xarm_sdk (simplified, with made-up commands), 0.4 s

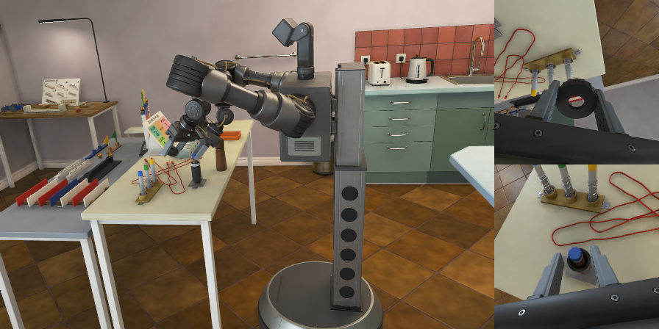R 515 3 128, 58 36 -73, 53 -85 1, 39. L 529 226 221, 61 -5 -79, 40 88 26, 47. Base. Camera -52 1531 682, 21 -91 -35, -98 -20 -6
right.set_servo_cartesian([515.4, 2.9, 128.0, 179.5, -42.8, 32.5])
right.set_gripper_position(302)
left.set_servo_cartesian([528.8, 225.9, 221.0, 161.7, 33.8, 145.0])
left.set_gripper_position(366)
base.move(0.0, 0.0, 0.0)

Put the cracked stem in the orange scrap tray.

right.set_servo_cartesian([521.1, 7.4, 120.1, 179.6, -43.1, 32.5])
left.set_servo_cartesian([528.3, 225.8, 221.4, 161.6, 33.8, 145.0])
left.set_gripper_position(286)
